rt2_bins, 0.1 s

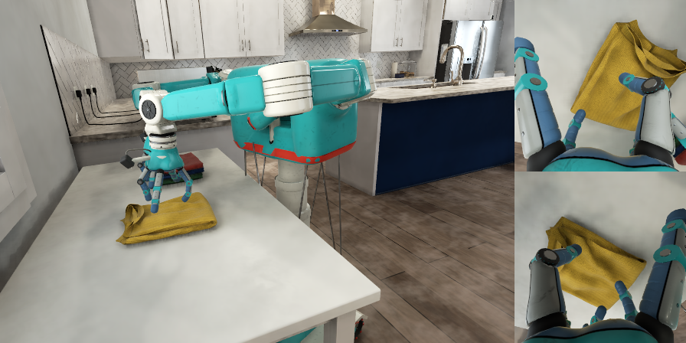R 459 -86 101, 5 -4 -100, -76 64 -6, 72, tips 0 -43 123, 96 0 108, 0 43 123, -96 0 109. L 512 58 100, 7 -5 -100, 77 -64 9, 72, tips 0 43 123, 96 0 109, 0 -43 123, -96 0 108. Base. Camera 767 710 374, -61 -72 -32, -75 66 -6

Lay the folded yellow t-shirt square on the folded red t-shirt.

0 121 131 127 128 129 128 109 128 128 128 128 128 128 128 128 128 128 128 128 120 131 127 131 129 128 108 128 128 128 128 128 128 128 128 128 128 128 128 128 128 128
